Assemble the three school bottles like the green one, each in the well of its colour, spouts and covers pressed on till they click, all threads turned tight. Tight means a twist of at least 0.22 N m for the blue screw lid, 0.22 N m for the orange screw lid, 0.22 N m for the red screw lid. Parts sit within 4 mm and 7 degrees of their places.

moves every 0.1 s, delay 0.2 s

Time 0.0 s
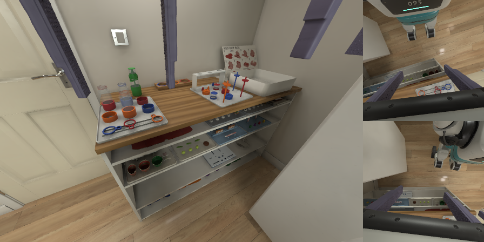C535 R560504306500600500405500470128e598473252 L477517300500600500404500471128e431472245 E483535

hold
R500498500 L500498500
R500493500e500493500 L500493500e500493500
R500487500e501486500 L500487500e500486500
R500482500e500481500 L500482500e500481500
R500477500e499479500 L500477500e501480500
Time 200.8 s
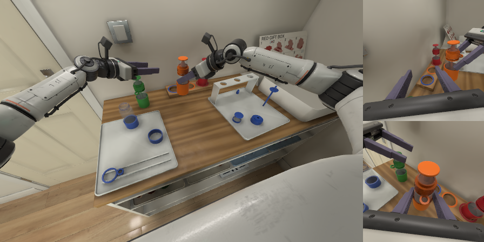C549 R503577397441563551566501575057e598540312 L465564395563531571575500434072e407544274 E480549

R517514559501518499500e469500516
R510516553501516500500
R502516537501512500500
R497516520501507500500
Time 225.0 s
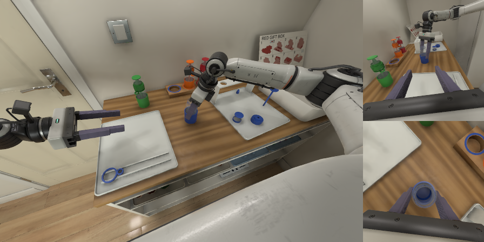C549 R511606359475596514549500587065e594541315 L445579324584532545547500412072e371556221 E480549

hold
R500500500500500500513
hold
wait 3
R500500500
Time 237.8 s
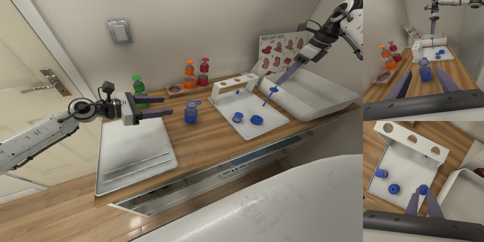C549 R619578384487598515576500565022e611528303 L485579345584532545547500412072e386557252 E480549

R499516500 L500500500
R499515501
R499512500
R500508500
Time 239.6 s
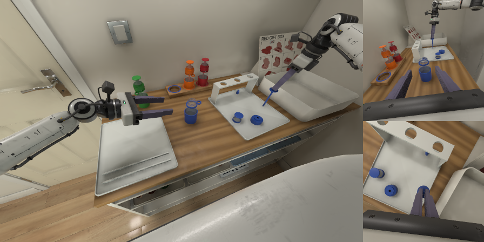C549 R619587384487598515576500565007e612531301 L485579345584532545547500412072e386557252 E480549

R492476498500499500500
R477469494500498500500
R461468490500497500500
R450469487499496500500
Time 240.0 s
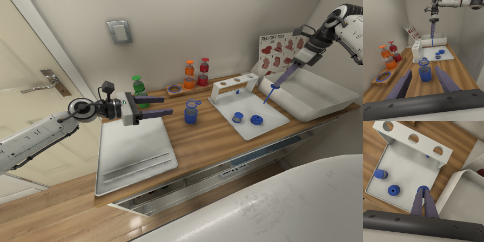C549 R614578383487598515575500566007e613529300 L485579345584532545547500412072e386557252 E480549

R443472486499496500500
R441475486500496500500
R440477485499495501500e493493506
R438479485499495501500e489490510
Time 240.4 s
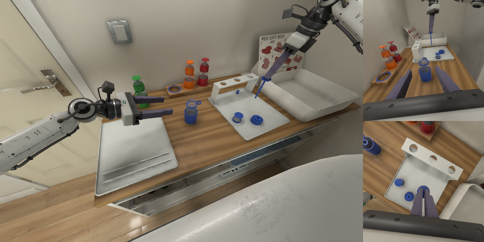C549 R593567378487598515572499570007e614528299 L485579345584532545547500412072e386557252 E480549

R438480486499496501500
R438481485499496501500
R439483485500496501500
R438484485500496501500
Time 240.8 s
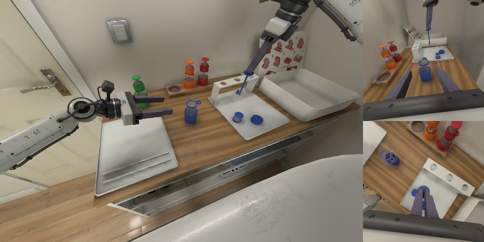C549 R566557372486598513567500574007e610524303 L485579345584532545547500412072e386557252 E480549

R438485485499495500500
R438488485500495500500
R438490485500496501500
R441495486500496501500
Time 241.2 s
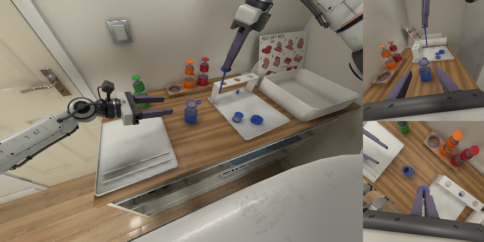C549 R535549364485598512561499579007e595519313 L485579344584532545547500412072e386557252 E480549

R448501488500497500500e469492512
R465509492500498500500e481497507
R482514496500498501500
R493511498
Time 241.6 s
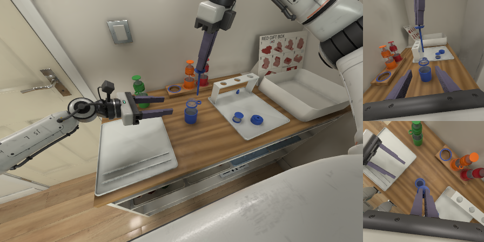C549 R513550359485598512557499582007e583516318 L485579345584532545547500412072e386557252 E480549

hold
hold
hold
R500505500499500501500
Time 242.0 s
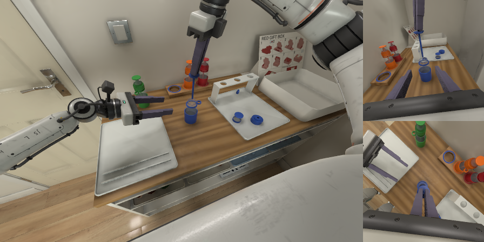C549 R511552358484598511557500582007e582517319 L485579345584532545547500412072e386557252 E480549

R500512500
R500519500498500498500
R500525500497500496500
R500530500497500495500
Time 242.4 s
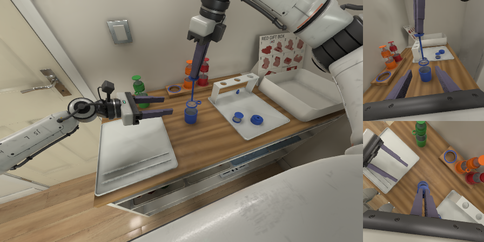C549 R511557358485598509557501582007e582519319 L485579345584532545547500412072e386557252 E480549

R501534500496500494500
R501535499496500494500
R500533499496500494500
R500526500496500494500
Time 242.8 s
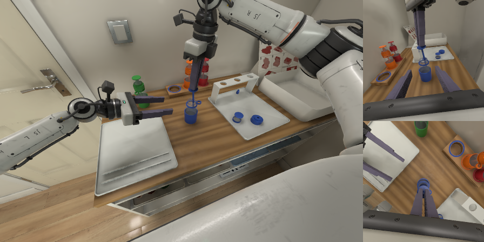C549 R511570358492600504557501582007e580523320 L485579345584532545547500412072e386557252 E480549

R500518500497500495500
R500511500
R500506500
R500502501
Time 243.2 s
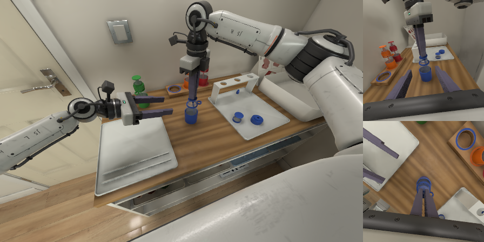C549 R511581358500600499557501582007e575527322 L485579344584532545547500412072e386557252 E480549

R499501501
R497500501
R497501501500500501500
R499501501503500505500
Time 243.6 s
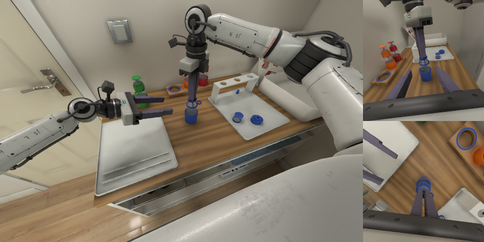C549 R510582358500600499557501582007e575527322 L485579345584532545547500412072e386557252 E480549

R501502500506500509500
R502503499507500510500
R502502499507500510500
R501501499504500506500
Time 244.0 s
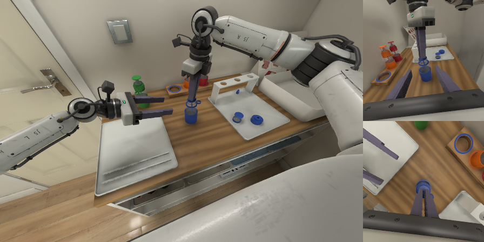C549 R510582359489599507557501582007e583530320 L485579345584532545547500412072e386557252 E480549

hold
hold
hold
hold
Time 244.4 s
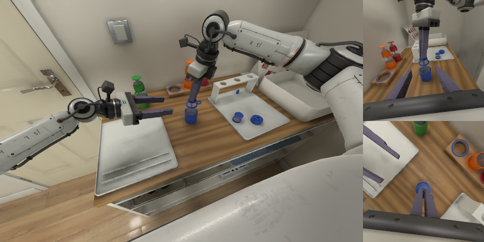C549 R511583358484598511557501582007e588531318 L485579345584532545547500412072e386557252 E480549

R500501500500500500513
hold
hold
hold
R500498500
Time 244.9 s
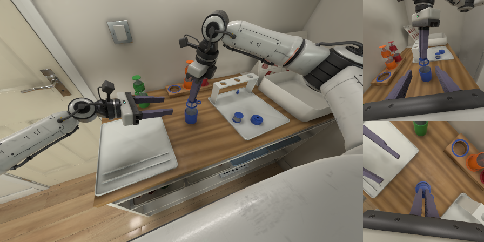C549 R511583358484598510557501582020e588531318 L485579345584532545547500412072e386557252 E480549

R500488500
R502478500500498500500
R517477499499490499500
R534482498499482498540
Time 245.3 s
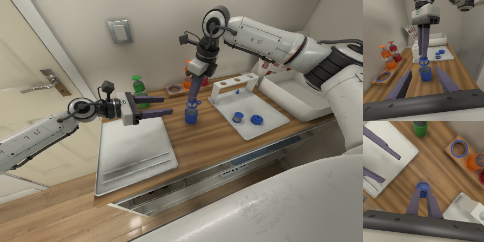C549 R511579358484598510556501583020e587530318 L485579344584532545547500412072e386557252 E480549

R545492498499478498540
R549503497499476497540
R550509497499475497540e529502482
R550512497499475497525
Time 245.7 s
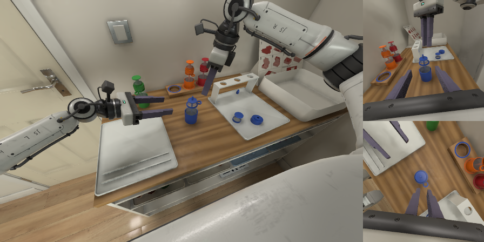C549 R526573358484599505531500595032e595528315 L485579345584532545547500412072e386557252 E480549

R550513497500475496500
R550515497500475496500
R549516498500476496500
R549517499501476497500
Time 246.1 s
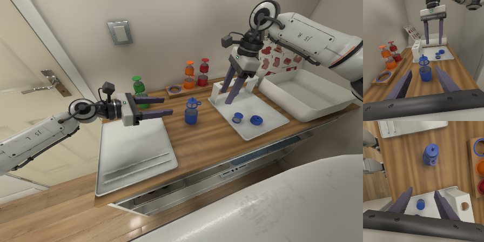C549 R552581356489599499489500599068e610531304 L485580345584532545547500412072e386558252 E480549

R548519498501475497500
R548520498501475497500
R547521499502475497500
R546523499502476497500
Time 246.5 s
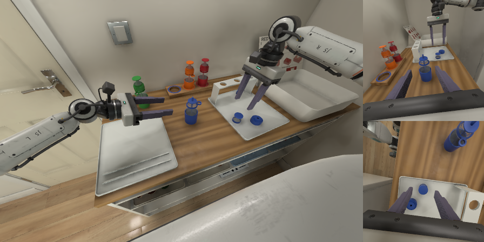C549 R573589355494600497453500588068e618533295 L485580345584532545547500412072e386558252 E480549

R542526499502477497500
R536527500502478497500
R526523500502482498500
R515519500501488499500
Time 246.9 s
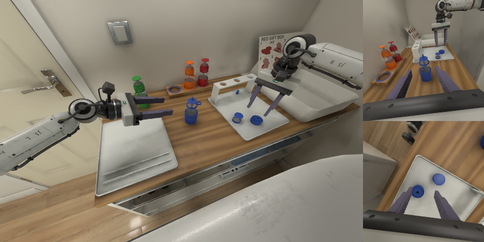C549 R592600355499600499425500566068e624534287 L485580345584532545547500412072e386558252 E480549

R506511500501494499500
hold
hold
R500499500500500500500
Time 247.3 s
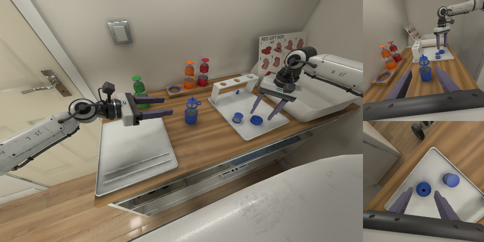C549 R596605354500600500418500557068e625535285 L485580344584532545547500412072e386558252 E480549

hold
R500501500
R500509501
R500517501
R500520501
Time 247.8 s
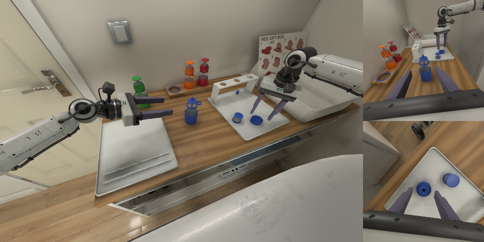C549 R596606355500600500418500557068e625535285 L485580345584532545547500412072e386558252 E480549

R500519500
R500516499
R500511500
R500506500
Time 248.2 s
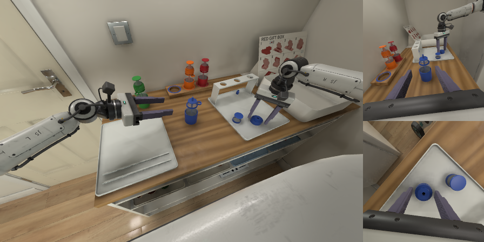C549 R596615355500600500418500557068e624536286 L485580345584532545547500412072e386558252 E480549

hold
hold
R500499500500500500480
hold
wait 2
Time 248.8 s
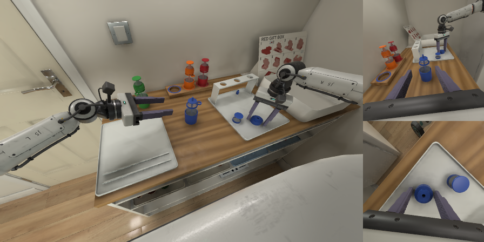C549 R596617355500600500418500557068e624536286 L485580345584532545547500412072e386558252 E480549

hold
R500500500500500500493
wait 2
R499489500500498500500
R495477500500496500500
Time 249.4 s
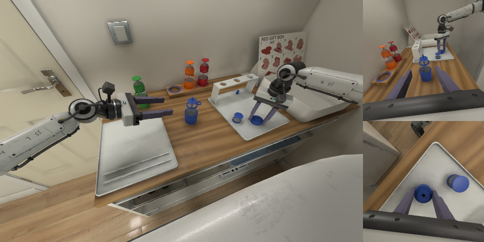C549 R596616355500600500418500557052e624536286 L485580345584532545547500412072e386558252 E480549

R485471501500491500500
R474470501500485500500
R467471502499483500500
R463473502499483500500
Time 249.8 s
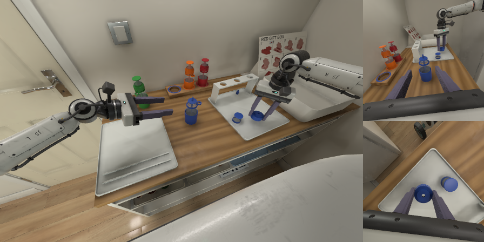C549 R590605355500600501410500544052e623535287 L485580345584532545547500412072e386558252 E480549

R461476502500482500500e487496519 Le499500500
R460478501500482500500e486495519
R460478501500483500500e483496522
R459480501500483500500e479495522 L501501501
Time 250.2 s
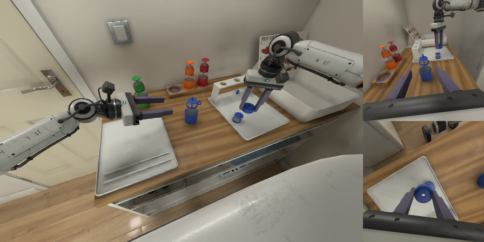C549 R575594356500600500402500522052e619534294 L485579344584532545547500412072e386557252 E480549

R458481502500482501500 L507507504
R458482502500482501500 L515514508501500499500
R458483502500483500500 L522522512501500498500
R458483502500483500500 L527528515501500498500
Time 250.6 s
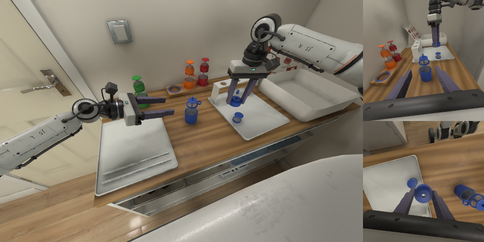C549 R554584357500600500400500491052e608531306 L488582346584531545547500412072e389560254 E480549

R457484502500482500500 L532525517501500498500
R457486502500482501500 L535519518501499498500
R456487502500483501500 L533514518501499499500
R456489502500483500500 L530510517
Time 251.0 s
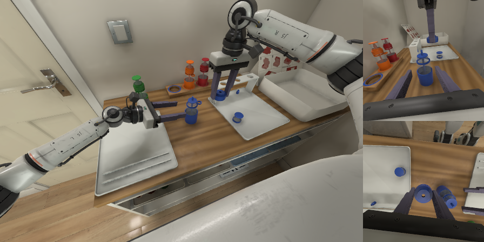C549 R535577357500600500407500464052e594529315 L502593354585527545547500412072e403569261 E480549

R457493502500483500500 L524508514
R460497502501484500500 L518506510
R470504501501488500500 L510503505
R482509500500492501500
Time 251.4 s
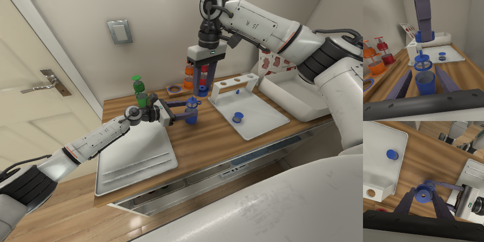C549 R518574358500600500417500444052e582527320 L513596359585527545547500412072e413571266 E480549

R492507500500496501500 L500500500500500500500
hold
hold
R501500500500500500500
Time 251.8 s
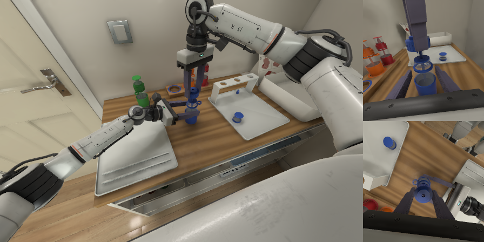C549 R511576358500600500424500435052e574527322 L514597360585527546547500412072e416572267 E480549

R500501500 L500500500500500500491
R500504500 L500500499
R501507499
R501510499 L500500499
R501512500
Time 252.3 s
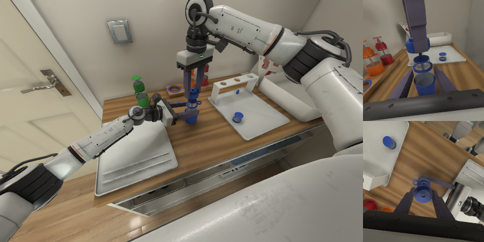C549 R511577358500600500424500435052e574527322 L514597360585527546547500412063e415572267 E480549

R500512500
R500511500e501500500 L500500500500500500487
R500510500e501501500
R500509500
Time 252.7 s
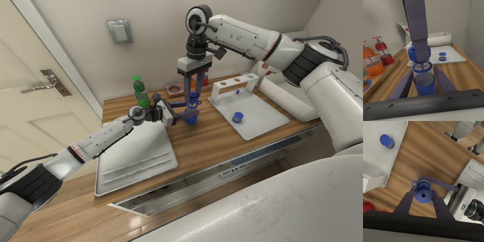C549 R511582358500600500424500435052e575530322 L514597360585527546547500412057e415571267 E480549

R500508500
R500507500
L500500500500500500490
hold
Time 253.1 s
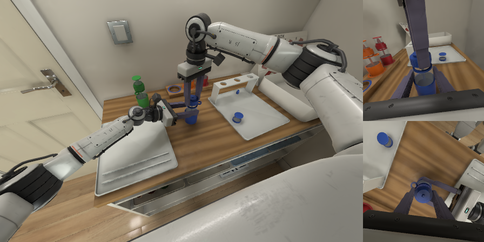C549 R511586358500600500424500435052e576531322 L514597360585527546547500412057e415572267 E480549

hold
R500503500500521500500
R500503500500543500500
R500503501500550500500
R500502501500551500500
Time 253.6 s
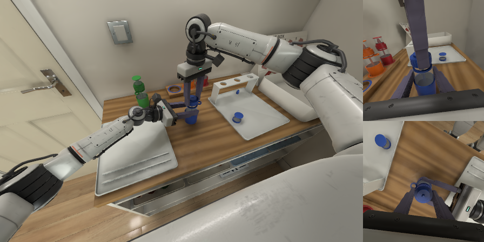C549 R511586358500600500411500453052e576531322 L514597360585527546547500412057e415572267 E480549

R500502501500551500500
R500502500500551500500
R500502500500551500500
R500502500500550500500
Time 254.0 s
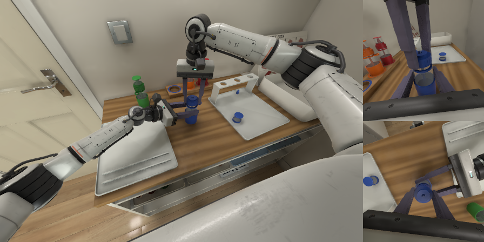C549 R511586358500600500404500528052e576532322 L514597360585527546547500412057e415572267 E480549

R501502501500551500500
R501502500500551500500e500498500
R501502500500551500500
R501501500500551500500
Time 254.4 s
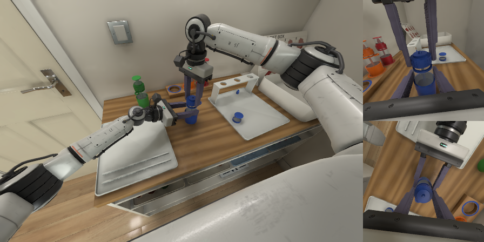C549 R511586358500600500443500582052e576532322 L514597360585527546547500412057e415572267 E480549

R500501500500551500500
R500501500500550500500
R500501500500550500500
R500501500500550500500
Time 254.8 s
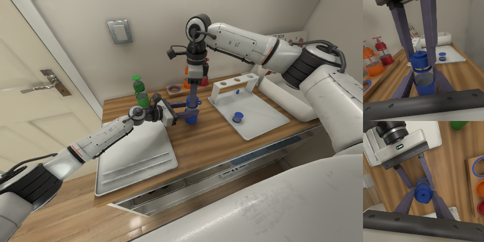C549 R511586358500600500527500596052e576532322 L515597360585527545547500412057e415572267 E480549

R500501500500550500500
R500501500500550499500
R500501500500550499500
R500500500500550500500
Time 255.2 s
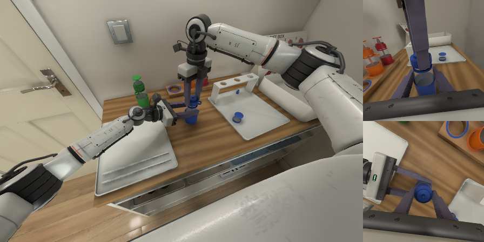C549 R511587358500600500586500551052e576532322 L514597360585527546547500412057e415572267 E480549

R500500499500550500500e500497500
R500500499500551500500
R500500500500551500500
R500500500500550500500
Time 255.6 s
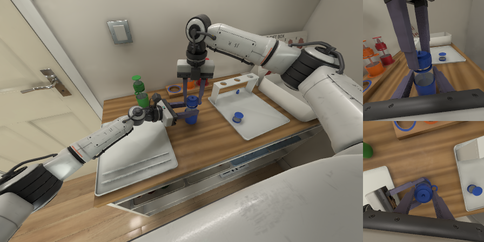C549 R511587358500600500597500476052e576532322 L514597360585527545547500412057e415572267 E480549

R500500500500550499500
R500500499500550499500
R500500499500550500500
R500500500500547500510
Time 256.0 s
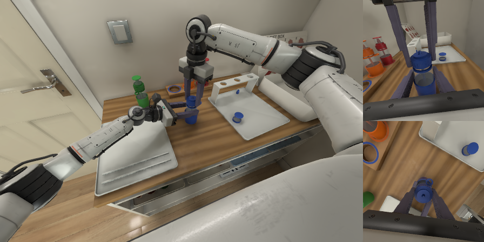C549 R511587358500600500560500420052e576532322 L514597360585527546547500412057e415572267 E480549

R500499500500529500500
hold
hold
R500500500
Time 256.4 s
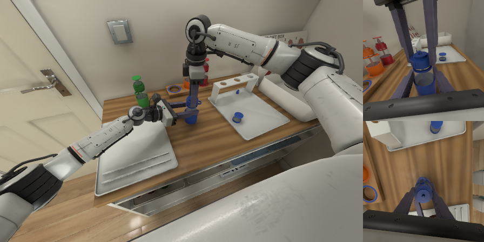C549 R511587358500600500501500400052e576532322 L514597360585527546547500412057e415572267 E480549

hold
R500500500499497500500
R500500500499478500500
R500500500500457500500
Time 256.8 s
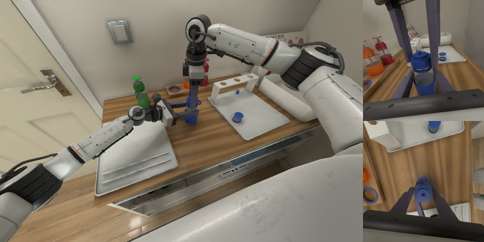C549 R511587358500600500501500400062e576532322 L514597360585527546547500412057e415572267 E480549

R500500500500449500500
R500500500500447500500
R500500500500447500500
R500500500500447500500
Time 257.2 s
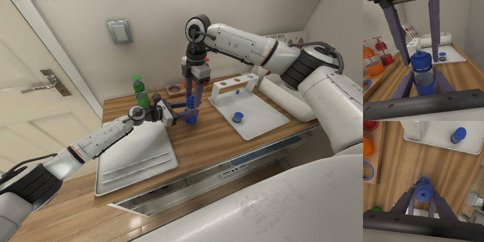C549 R511587358500600500552500415062e576532322 L514597360585527546547500412057e415572267 E480549

R500500500500447500500
R500500500500448500500
R500500500500448501500
R500500500500447501500e503497499
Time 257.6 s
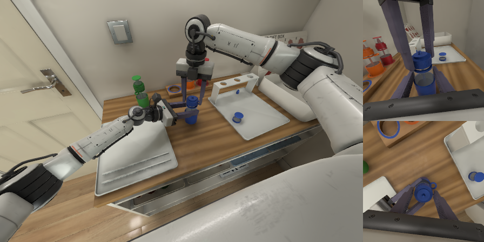C549 R511587358500600500599500490062e576532322 L514597360585527546547500412057e415572267 E480549

R500500500500447500500
R500500500500447500500
R500501500500447500500
R500500500500447500500
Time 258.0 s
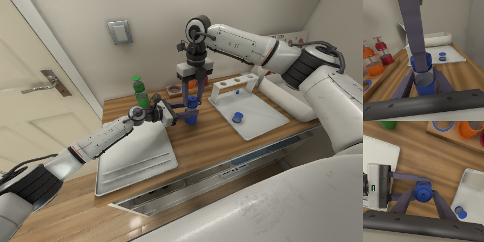C549 R511587358500600500576500565062e576532322 L514597360585527546547500412057e415572267 E480549

R500500500500448500500
R500500500500448500500
R500500500500447500500
R500500500500447500500
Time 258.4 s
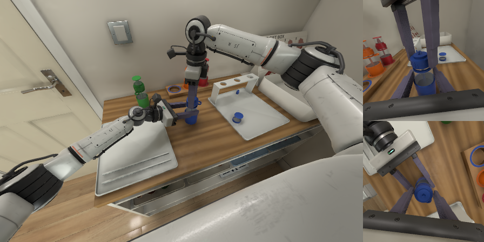C549 R511587358500600500515500599062e576532322 L514597360585527546547500412057e415572267 E480549

R500500500499447500500
R500500500499447500500
R500500500500448500500
R500500500500448500500
